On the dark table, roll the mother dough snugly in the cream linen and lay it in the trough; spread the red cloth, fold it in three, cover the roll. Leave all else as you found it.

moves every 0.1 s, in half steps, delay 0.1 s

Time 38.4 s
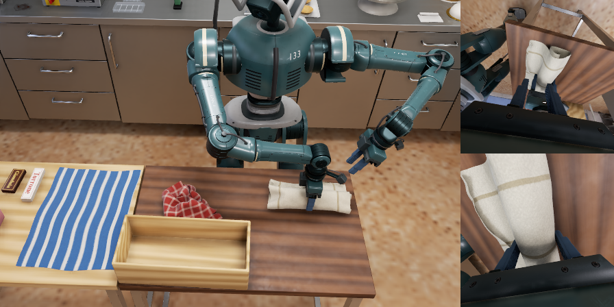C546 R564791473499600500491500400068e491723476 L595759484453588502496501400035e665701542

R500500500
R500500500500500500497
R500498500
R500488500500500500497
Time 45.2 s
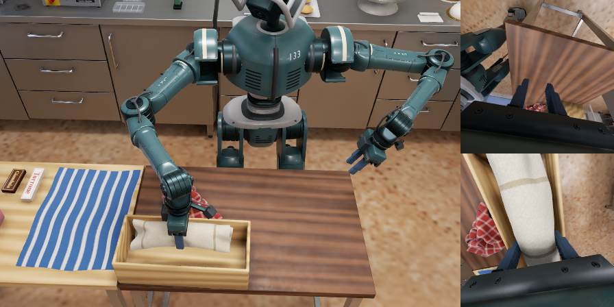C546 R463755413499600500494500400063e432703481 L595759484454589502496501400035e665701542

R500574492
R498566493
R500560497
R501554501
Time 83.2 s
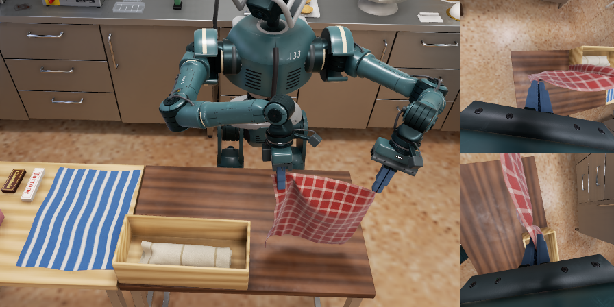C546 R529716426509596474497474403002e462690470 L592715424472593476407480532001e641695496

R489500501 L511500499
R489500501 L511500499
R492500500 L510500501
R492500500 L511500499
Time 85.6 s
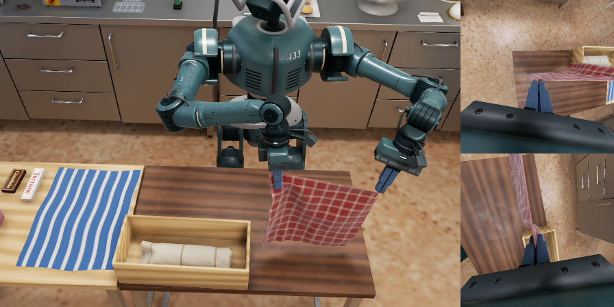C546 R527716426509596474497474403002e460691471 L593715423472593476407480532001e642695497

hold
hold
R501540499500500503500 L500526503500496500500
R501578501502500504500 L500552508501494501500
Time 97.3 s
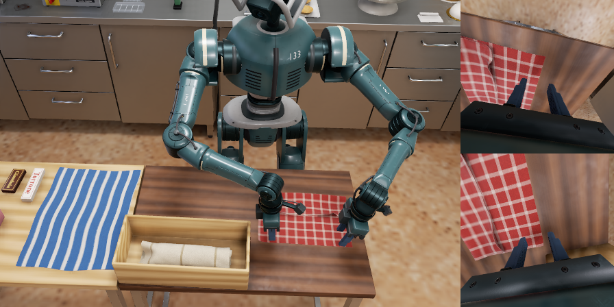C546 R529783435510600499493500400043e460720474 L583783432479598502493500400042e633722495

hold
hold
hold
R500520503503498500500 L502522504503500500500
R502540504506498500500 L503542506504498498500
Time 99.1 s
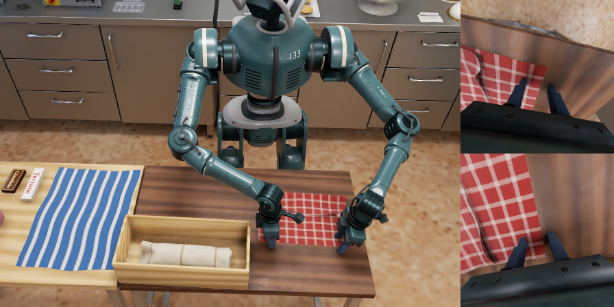C546 R530794436510600501494502400043e463725475 L583793432479598503495502400042e631727495

R500510500500500500460 L500510500500500500460
R497508500500500500460 L503510500500500500460
R497508497500500500467
hold
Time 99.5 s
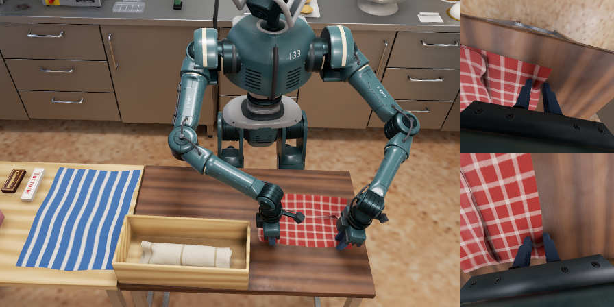C546 R530794436510599502494502400015e463725475 L584793433479598503494502400014e631727495

L501510499
hold
R499510499 L501508499
hold
R499508499 L501510499
hold
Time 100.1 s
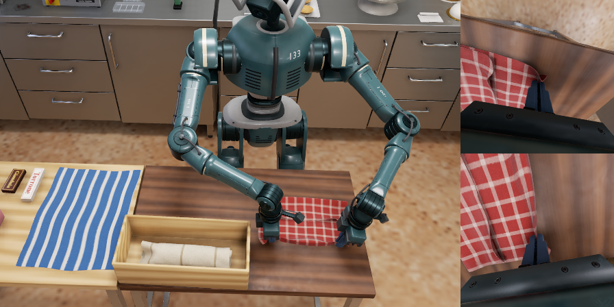C546 R530794436510599501494502400002e463725475 L584793432479598503494502400002e631727495

hold
R499480504492500500500 L502484507493500499500
R499454513483500501500 L502458513486502501500
R500440527480500501500 L503442524480502501500
R501448538482502500500 L502448537480500501500
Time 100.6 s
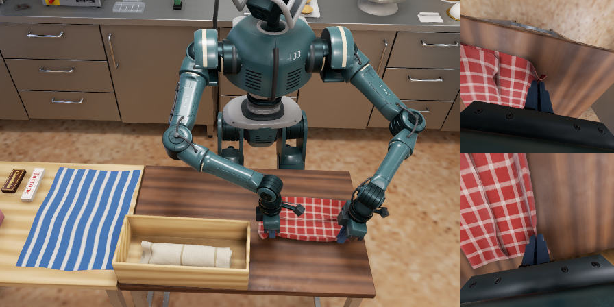C546 R530786439510599491494492400002e457722475 L584786435479598494493493400002e638724499

R501462547482502500500 L504462547482500502500
R503474554482500502500 L506474554483500501500
R503484559482500502500 L505484561483500501500
R503494562483500501500 L505494563483500501500
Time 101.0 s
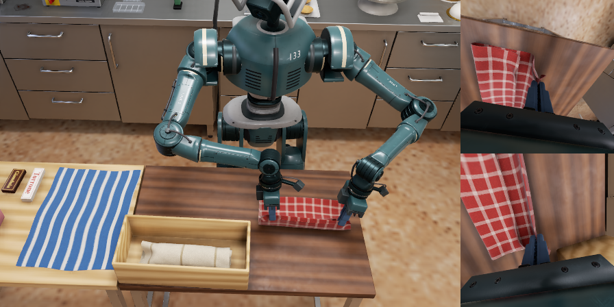C546 R531779450509597477494478403002e452720476 L585779447478596481494479402002e649721511

R503504565485500502500 L506504562483500501500
R503512562485500502500 L506514562483500501500
R503522559483500501500 L506524559483500501500
R503530554480500501500 L506530554480500501500
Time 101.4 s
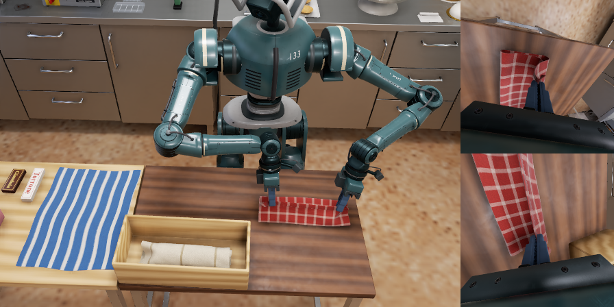C546 R532782463508593466494466406002e452723477 L585782460478592468494466406002e656720523

R502540545479500502500 L505540542477500501500
R503546535480500501511 L506548535480500501511
R501532523497500500500 L504534522500500500500
R501512511520500499518 L499512513520500499512
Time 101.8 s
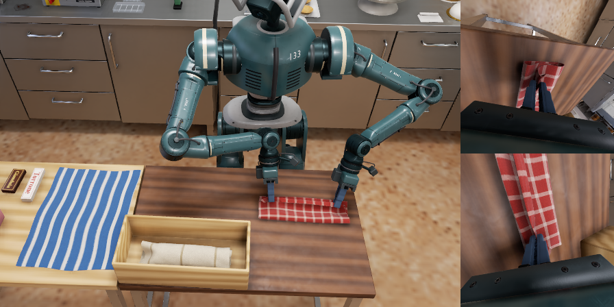C546 R532790471508589456494456410012e455730479 L586790468477588459494457410013e659721531

R499504507531500498500 L499502507530500497500
R500502508534500498500 L499500510534500498500
R502500513537500498500 L501500514537500498500
R502500518538500497500 L501500517538502497500
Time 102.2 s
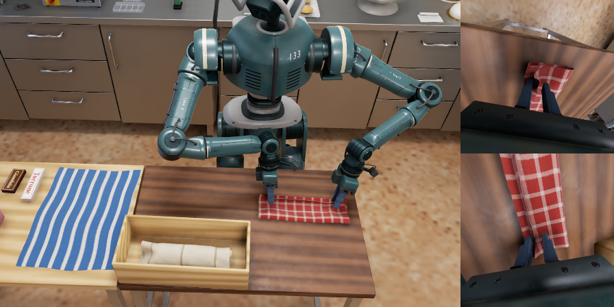C546 R532790473509597479494479402020e453728479 L586790470478596482494480402020e656722525

R501500523538500497500 L500500521538502497500
R500498527537500498500 L500498527537500498500
R501488528525500499500 L504490528525500499500
R503480527511500499517 L507480525511500497517
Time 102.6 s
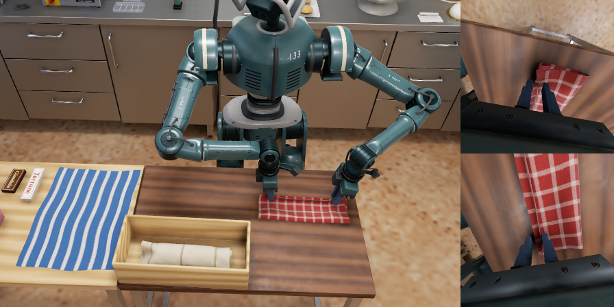C546 R533789479511599504493504400020e452729479 L587789475480598506493505400020e654722520

R505470518494500503500 L508468518492500490500
R507464504481500507522 L510462504479498484522
R505468480478500507500 L509468478478498483500
R502474462482500505500 L506474460481500485500
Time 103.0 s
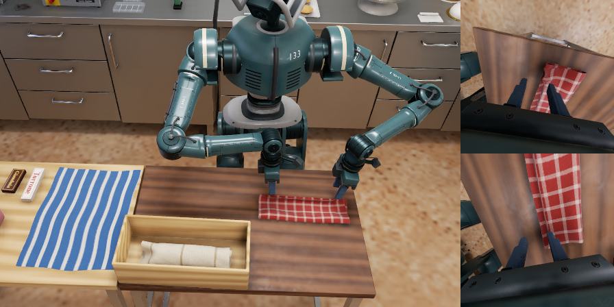C546 R534782479508600494493494400045e455725477 L589782476489599496494495400045e655719521

R500486467 L501486469e492496482
L499496489497500497500e498492490
Le500496497
R500500500
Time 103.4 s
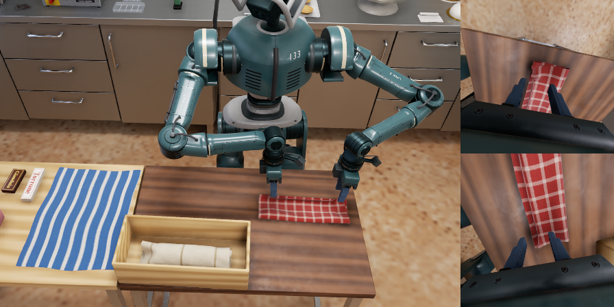C546 R534780475506599490493491401045e455724476 L589780472493599491494491401045e654718518

R500504500499500501503 L501504499
R500526497 L501526496
R501550496 L500550494
R501556496 L498558496
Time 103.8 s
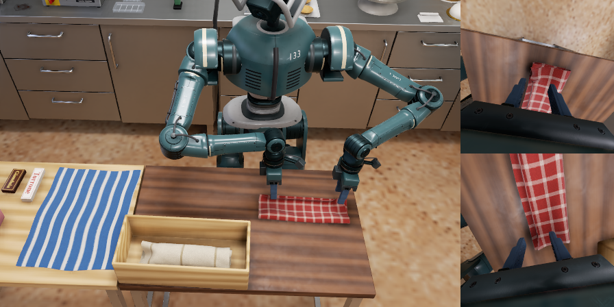C546 R534786475506599490493490401048e456726477 L589786471493599491494491401045e654720518

R500550497 L500552497
R499532499 L500532500
hold
hold
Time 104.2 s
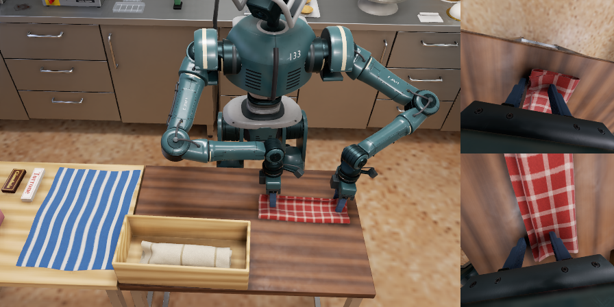C546 R534793474506599490493490401048e456729478 L589793471493599491494491401045e653723518

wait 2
R500502500 L501502499
R500506500 L501506499
R501508499 L499508499
R501506499
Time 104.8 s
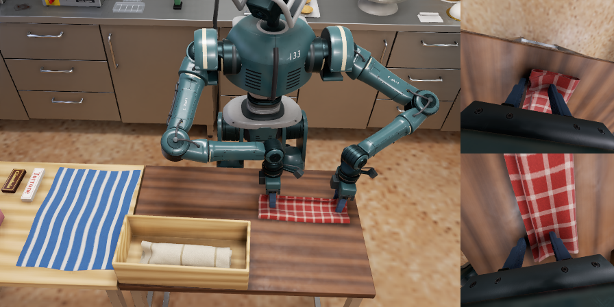C546 R534793474506599490493490401048e456729478 L589793471493599491494491401045e652723518

R501508499
R501508499500500497460 L499508499499500501460
R500508500499500499460 L500508500499500501460
R500506497499500499460 L500508500499500501460
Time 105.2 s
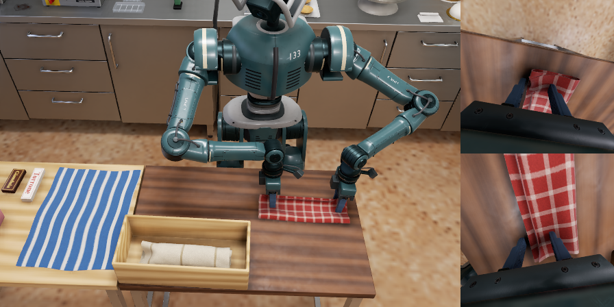C546 R534793475506599491494491401042e456730478 L589793471493599492493491401041e652723518

R498506490497500500463 L501506493497500500463
hold
hold
hold
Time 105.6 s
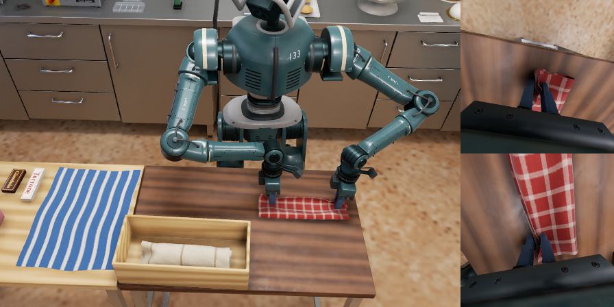C546 R534794474506599490494490401008e456729478 L589793471493599491493490401005e652723518

hold
L503508500
R499506499
R499508499
hold
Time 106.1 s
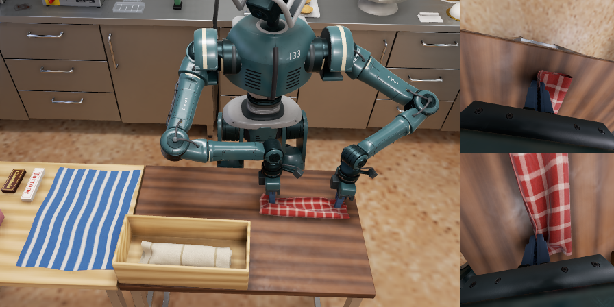C546 R534794474506599489494489401003e456729478 L589793470493599490493490401003e652723518

hold
R500494500 L503494503
R501478499 L503480503
R501462499504502501500 L503464500503500500500
R500452500507502501500 L500452500506500500500
R500442500508500500500 L500442500508500500500
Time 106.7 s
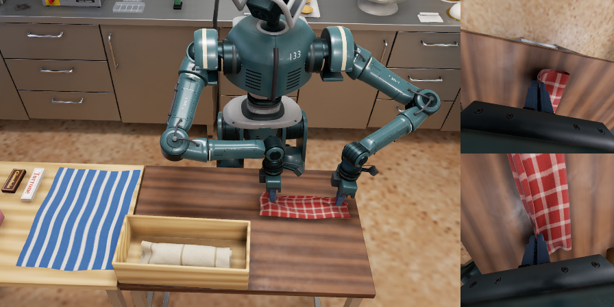C546 R534788474506599491493491401003e456726477 L589788471493599492494492401003e653721518

R499440501511500499500 L500440500511500499500
R500460500 L501460499
R500486500
hold
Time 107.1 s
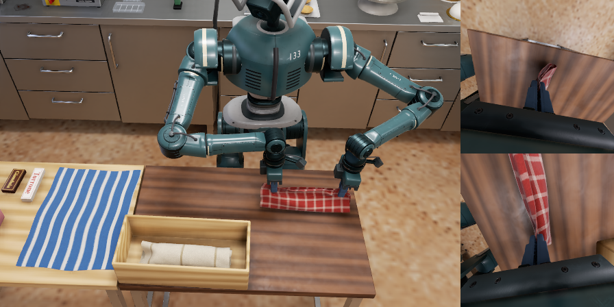C546 R534778474507600497493497400003e455723476 L589778471493600498494497400003e653718516

hold
hold
R498458493 L498458493
R498414482 L499414483
R496400469503500500500 L497398470503500500500
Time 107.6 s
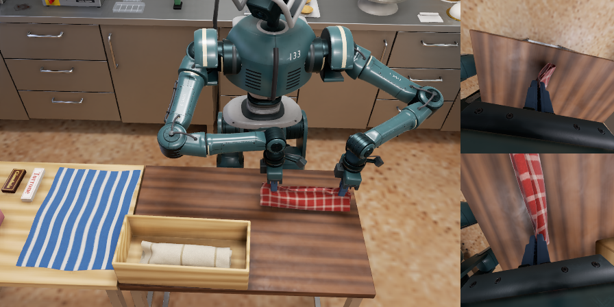C546 R534772473507600496493497400003e455718474 L589772469493600497494497400003e653715515

R490408461504500501500 L491406462506500500500
R475424456504500501500 L475424456
R458440454 L457438455501502501500
R434462459497500497500 L434460459499502504500
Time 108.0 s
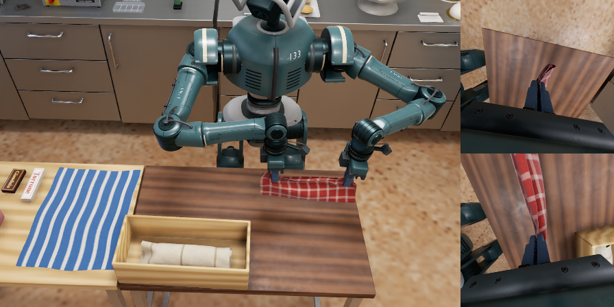C546 R531753465507600499493500400003e451709473 L585753461493600500494499400003e647711504

R416476462496500496500 L415476463496500507500
R405486462494500495500 L402488465493500510500
R399490463493500496500 L399490465493500510500
R400492464493500496500 L400490464492500509500e431496448
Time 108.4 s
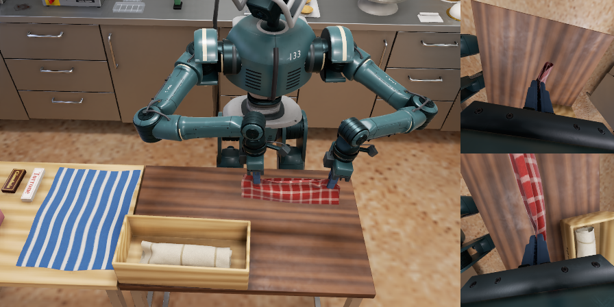C546 R512748456510599495493496400003e433707481 L567748453487599497493496400003e634712492

R403490464494500497500 L400490464492500509500e431494454
R400490464494498497500 L399490465493500510500
R402492465493498496500 L401490467495500509500
R402492463494500495500 L400490464493500507500
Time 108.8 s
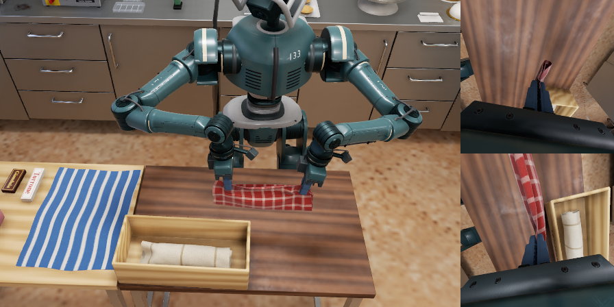C546 R490746448513599490494491401003e418706493 L545746445481598493494491401003e618711482

R403492458493500496500 L400492461492500509500
R408496452490500496500 L407496454490500508500
R411500446487500499500 L410502448488502505500
R413504441486500501500 L413506441485502502500
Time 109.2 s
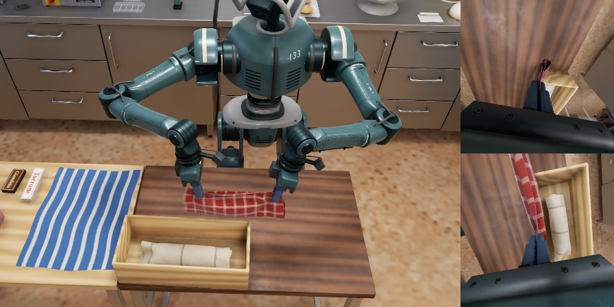C546 R470745439516597484494485401003e410705503 L525745436476596487494486401003e600709477

R416508435486500501500 L415508436485500502500
R416510432485500502500 L414508434483500504500
R417510433485500502500 L417510433482500502500
R419508435485500502500 L420510433483500501500
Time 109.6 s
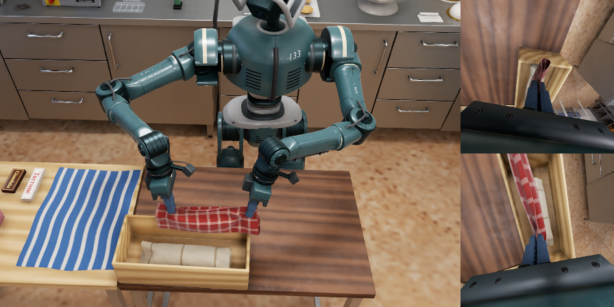C546 R451747425516595474494475403003e408705505 L506746423474594478494475403003e580706476

R423506439486500501500 L422508437483500501500
R450504460489500501500 L450506460
R484502485 L484502482
hold
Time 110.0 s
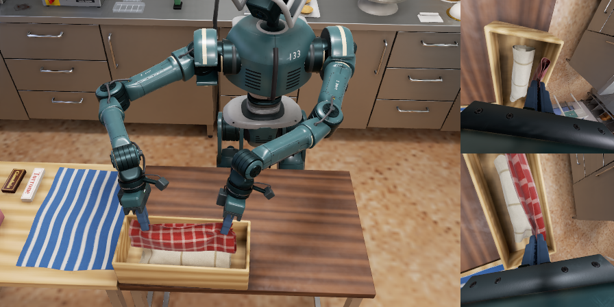C546 R437748415515593466494467406003e408706505 L493748412474592470494467406003e563703479

L503500500
hold
hold
hold
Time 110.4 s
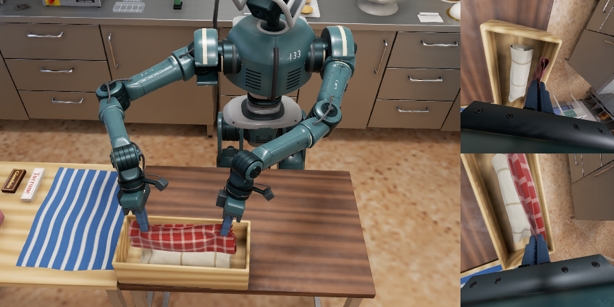C546 R438748415515593466494466406003e409706505 L493748412474592469494467406003e563703479

hold
hold
hold
hold
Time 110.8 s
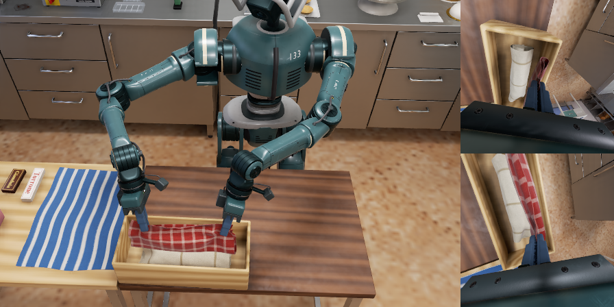C546 R438748415515593466494466406003e409706505 L493748412474592469494467406003e563703479

hold
hold
hold
hold
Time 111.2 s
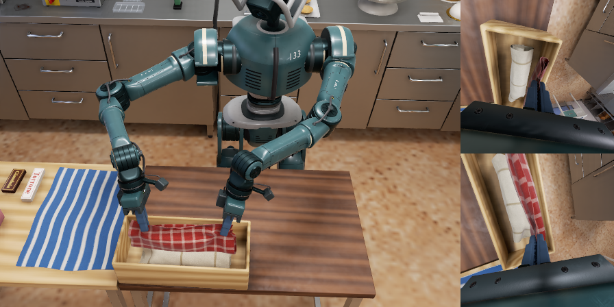C546 R438748415515593466494466406003e409706505 L493748412474592469494467406003e563703479

hold
R499528489 L499528489
R498556479 L500556479
R498558479 L499558480
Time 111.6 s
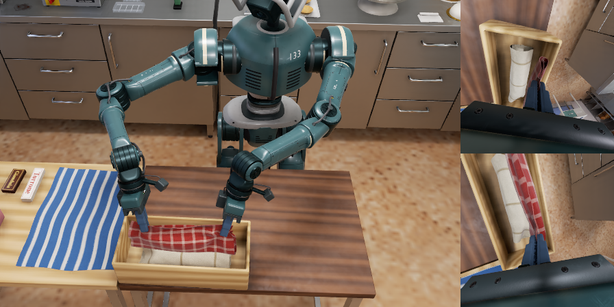C546 R438752414515593466494467406003e410708504 L493752411474592470494467406003e560705480

R496540486 L499540486
R500530492499500499500 L500532494
R500532494 L500534497e488496505
R500540503e499506501 L500538500e500498503
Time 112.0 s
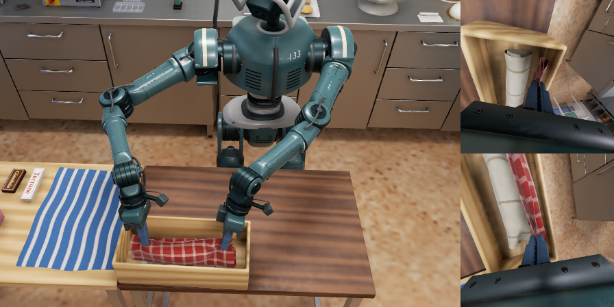C546 R438761411515593466494466406003e411711502 L493761409474592470494467406003e556707482

R499544513 L502540507
R500540527506500500500 L504540525504500501500
R502534537511500499500 L503534535508500500500
R502528540514500499500 L503528538514500499500
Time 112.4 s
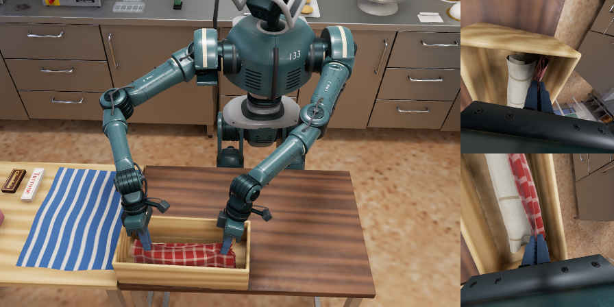C546 R438770415515594469494469405003e410712505 L494769412474592471494469405003e560710481

R502526542517500499500 L502526542518500498500
R502524540520500499500 L502524540521500498500
R502522534520500499500 L502522534520500499500
R502512518511500499500 L501512520511500499500
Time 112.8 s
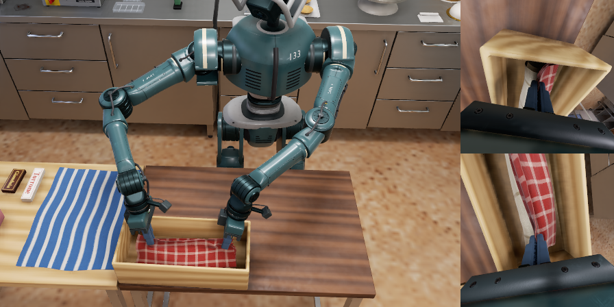C546 R438775423516597481494481402003e410713505 L494775420475595484494482402003e560712481

R500504506506500500500 L500504508
hold
R500500500
hold
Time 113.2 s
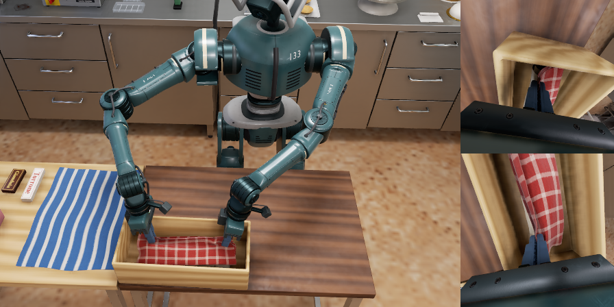C546 R438776425516597485494486401003e410713505 L494776422475596487494485401003e560712481

hold
hold
R500500503501500501511 L500500503503500500511
R500500508503500500525 L500500508506500500525
R500498508504500498500 L499498510506500500500
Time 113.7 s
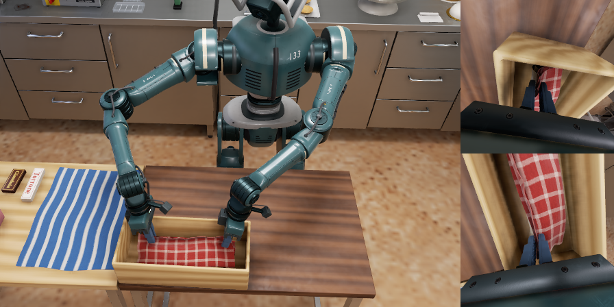C546 R438776425516598486494486401017e410713505 L494776422475596488494487401019e560712481

R500492508506500500500 L500494508506500500500
R502478507508500500500 L502480507508500500500
R502462507511500499500 L502462507511500499500
R500440508508500500500 L500440508
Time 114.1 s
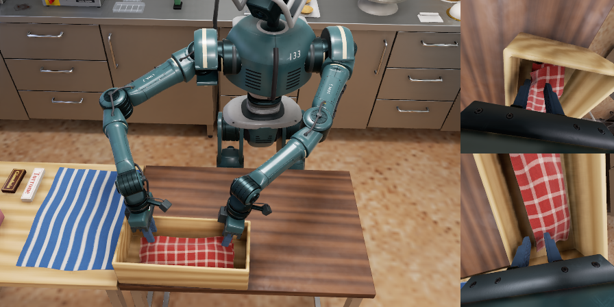C546 R439772427517598491494492400028e410712504 L494772424476597494494493400028e559710481

R499424513 L499422513
R500416533 L503414530
R503416551 L504414549
R502426569 L506424568
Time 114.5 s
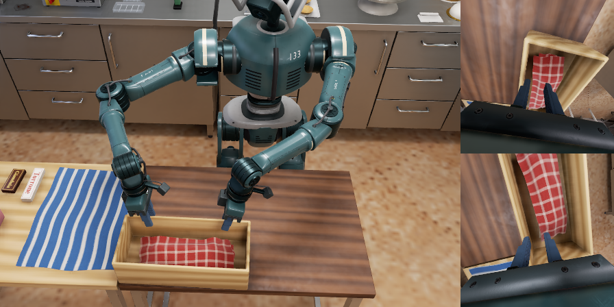C546 R439755433517598493494494400028e406706509 L495755430476597495494493400028e569702477

R504436585501500501516 L506434583503500500515
R505454596506500500500 L505452596506500500500
R507468603508500500528 L505468602508500500531
R505480607511500499500 L507480606511500499500
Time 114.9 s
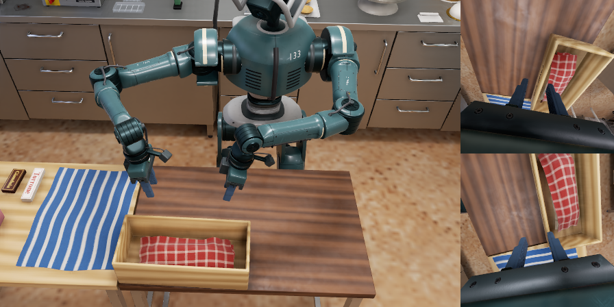C546 R440744453517598495494496400050e400701523 L496743450476597497495496400047e580697475

R507488603511500499500 L507486603511500499500
R505496566507500498500 L505494566
hold
R500502500 L499502501
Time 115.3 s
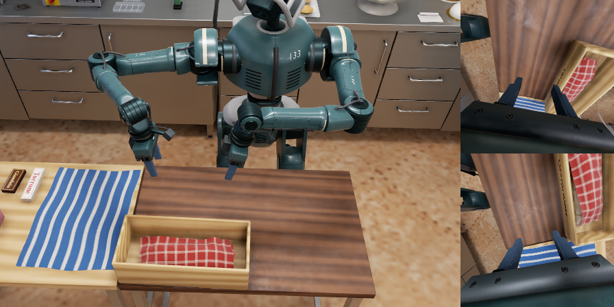C546 R441742467517599499493500400060e397698533 L497741464476597501495500400059e584696475

L499502499
hold
hold
hold
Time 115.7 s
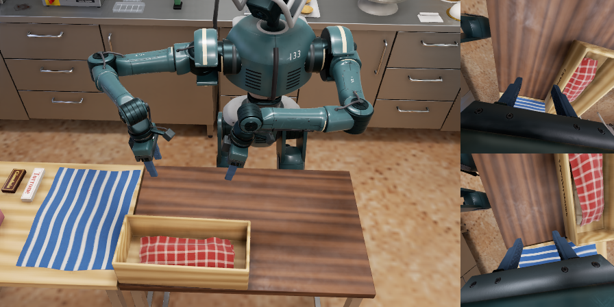C546 R441742467517599500494501400060e397698533 L497742464476597502495500400059e584696475

hold
hold
hold
hold
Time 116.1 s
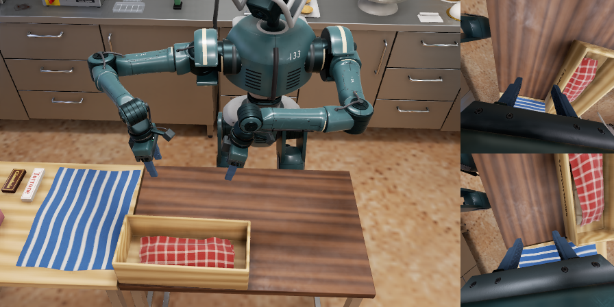C546 R441742467517599500494501400060e397698533 L497742464476597502495501400059e583696475

hold
hold
hold
hold
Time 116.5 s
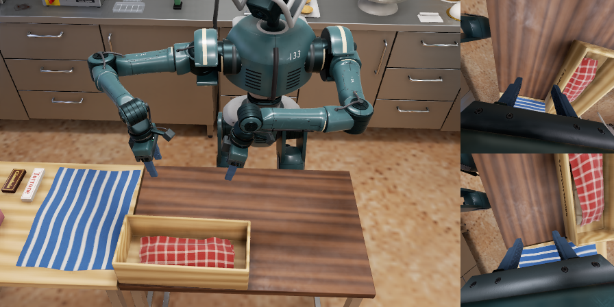C546 R441742467517599500494501400060e397698533 L497742464476597502495501400059e583696475

done
